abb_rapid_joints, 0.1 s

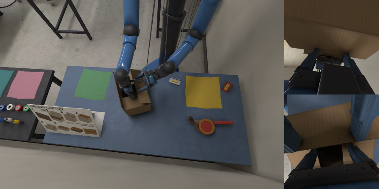R joints -16 28 72 4 -101 66, 568 -56 196, -5 6 -100, 76 65 0, 94. L joints -13 -4 104 42 -52 132, 530 -12 257, 57 -67 -47, 76 65 0, 81. Torso joints 842. Base. Camera 833 208 1067, -29 -19 -94, -41 91 -6
T_ROB_R: MoveAbsJ [-16.2,27.8,71.8,4.5,-101.3,66.3], vmax, fine, tool0;
T_ROB_R: g_MoveTo 93.7;
T_ROB_L: MoveAbsJ [-13.5,-3.8,103.9,41.7,-51.5,132.4], vmax, fine, tool0;
T_ROB_L: g_MoveTo 80.8;
Set_torso [841.7];
Set_base [0.0,0.0,0.0];

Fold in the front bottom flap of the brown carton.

T_ROB_R: MoveAbsJ [-16.1,27.9,71.4,4.6,-101.2,66.3], vmax, fine, tool0;
T_ROB_L: MoveAbsJ [-13.8,-3.2,102.1,42.1,-50.3,131.7], vmax, fine, tool0;
T_ROB_L: g_MoveTo 80.9;
Set_base [0.0,-0.1,0.0];
